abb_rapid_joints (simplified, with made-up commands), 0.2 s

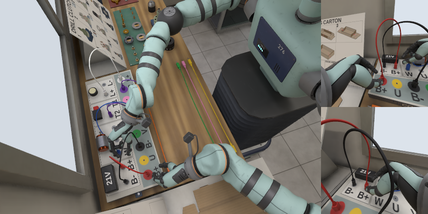R joints 96 19 -79 59 67 -42 106, 676 137 103, 5 64 -77, 100 -7 1, 11, tips 13 23 105, 13 56 105, 5 37 62. L joints 70 78 -67 121 48 -65 148, 582 222 106, 39 -51 -77, -82 -57 -3, 10, tips 12 -23 105, 13 -56 106, 5 -37 62. Torso joints 181. Base. Camera 589 328 746, -11 -44 -89, -95 30 -3
T_ROB_R: MoveAbsJ [95.6,19.2,-78.6,58.8,66.7,-41.8,106.0], v10, fine, tool0;
T_ROB_R: g_MoveTo 11.1;
T_ROB_R: Set_thumb [12.9,22.7,104.8];
T_ROB_R: Set_index [12.9,56.0,105.0];
T_ROB_R: Set_middle [5.5,36.7,62.0];
T_ROB_L: MoveAbsJ [70.0,77.8,-66.9,120.8,47.9,-65.3,147.7], v10, fine, tool0;
T_ROB_L: g_MoveTo 10.1;
T_ROB_L: Set_thumb [12.2,-23.4,104.7];
T_ROB_L: Set_index [13.0,-55.7,105.7];
T_ROB_L: Set_middle [5.2,-36.5,62.1];
Set_torso [181.3];
Set_base [0.0,0.0,0.0];

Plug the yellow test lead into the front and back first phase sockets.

T_ROB_R: MoveAbsJ [99.5,21.9,-78.8,64.6,72.0,-50.8,106.1], v200, fine, tool0;
T_ROB_R: g_MoveTo 10.9;
T_ROB_R: Set_thumb [13.0,22.7,104.8];
T_ROB_R: Set_index [12.7,55.9,105.5];
T_ROB_R: Set_middle [5.4,36.8,62.2];
T_ROB_L: MoveAbsJ [75.5,81.8,-67.5,124.4,57.8,-68.1,137.6], v200, fine, tool0;
T_ROB_L: g_MoveTo 10.0;
T_ROB_L: Set_thumb [12.5,-23.7,104.5];
T_ROB_L: Set_index [13.0,-55.3,105.7];
T_ROB_L: Set_middle [5.2,-36.6,62.4];
